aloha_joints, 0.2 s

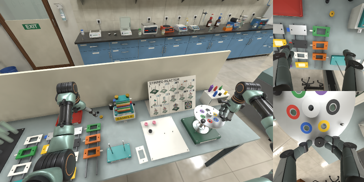R joints 14 60 66 57 -92 13, 428 -654 190, 0 0 -100, 83 -55 0, 32, tips 0 -25 145, 12 23 146, -12 24 146. L joints 39 -2 73 -2 -112 91, 603 217 203, 0 0 -100, 0 -100 0, 126, tips 0 75 145, 12 -74 147, -12 -74 147. Torso joints 813. Base. Head -12 42. Camera 136 -20 795, 72 -16 -67, -21 -98 0
[0.684, -0.041, 1.274, -0.032, -1.952, 1.585, 1.00, 0.000, 0.075, 0.145, 0.012, -0.074, 0.147, -0.012, -0.074, 0.147, 0.253, 1.055, 1.154, 1.000, -1.605, 0.225, 0.25, 0.000, -0.025, 0.145, 0.012, 0.023, 0.146, -0.012, 0.024, 0.146, 0.813, 0.000, 0.000, 0.000, -0.216, 0.737]

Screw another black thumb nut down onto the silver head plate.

[0.684, -0.041, 1.274, -0.032, -1.952, 1.585, 1.00, 0.000, 0.075, 0.145, 0.012, -0.074, 0.147, -0.012, -0.074, 0.147, 0.254, 1.057, 1.151, 1.001, -1.605, -0.241, 0.17, 0.000, -0.020, 0.145, 0.012, 0.020, 0.146, -0.012, 0.019, 0.146, 0.813, 0.000, 0.000, 0.000, -0.216, 0.737]
